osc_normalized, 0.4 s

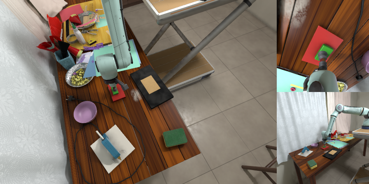R 688 409 29, 6 7 -100, 72 69 9, 0. Camera 657 800 675, -11 -45 -89, -93 37 -7

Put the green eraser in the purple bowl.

[0.094, 0.032, 0.310, 0.203, -0.187, 0.000, 1.00]
